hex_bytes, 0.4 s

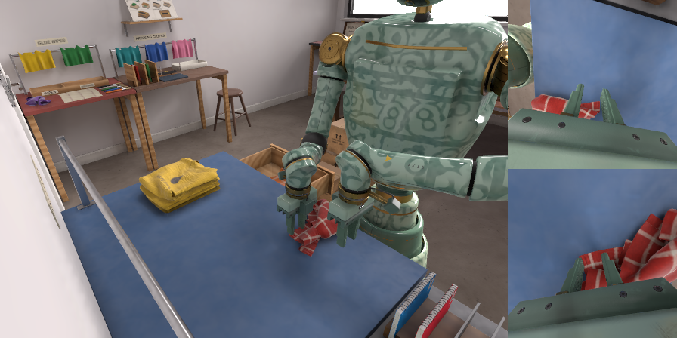R 99 592 681, -1 100 1, 79 0 62, 33. L 204 522 555, 0 100 0, -78 0 -63, 31. Base. Camera 1376, -2 50 87, 100 4 0

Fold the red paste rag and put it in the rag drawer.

7FD7F186680D7E27FFB3E800800800800800800B75800800800
